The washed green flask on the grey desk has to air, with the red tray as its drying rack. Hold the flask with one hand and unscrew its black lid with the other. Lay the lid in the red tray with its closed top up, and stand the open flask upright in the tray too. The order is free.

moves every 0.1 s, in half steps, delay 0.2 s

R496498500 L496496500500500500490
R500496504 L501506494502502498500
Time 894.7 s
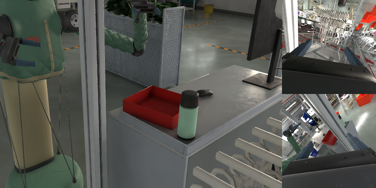C524 R395593555598516514506542410110e278692555 L510564650525512404597502525110e495647790

R507494511498498502500 L508522483509506495500
R520492522495498508500 L520544466515512491500
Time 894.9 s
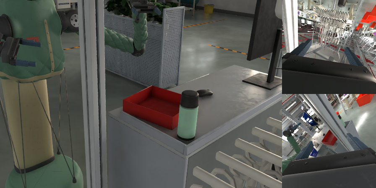C524 R395593555598516514506542410110e278692554 L510564649524512404597501525100e495647790

R531488531493496511500 L531566449521516488500
R540486540491494513500 L539580438526520485500
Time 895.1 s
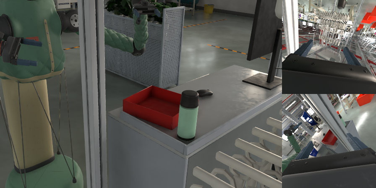C524 R398592557597519514506541409110e280690551 L512569646521516404598497521100e496645791

R544486543491494513500 L539582438526522483500
R545486547491492513500 L539580436526522481500
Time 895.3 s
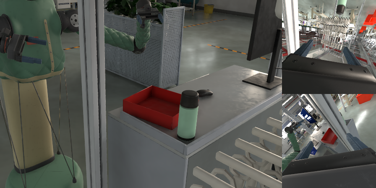C524 R402591561596524516505539408110e284685545 L517577640515524404599490513100e498640791

R547490547491492513500e575458455 L537574437526520479500
R547494547491492511500e578464464 L535568437527520477500e539498430
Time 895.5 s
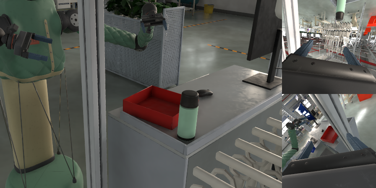C524 R408590566594529517506536407110e290680539 L521587633510532406598483504100e501636790

R548498545491492511500e577470472 L535566437527520475500e539518415
R548502543491492509500 L533560437527520477500
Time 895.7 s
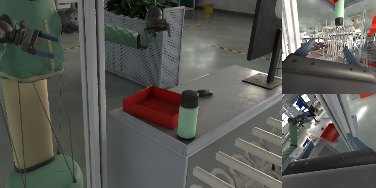C524 R413590571592534519507533406110e299676535 L526594626506540409597475495100e505635784

R550504543491492507500 L530554439525518474500
R550508543491492505500 L528550439525518474500
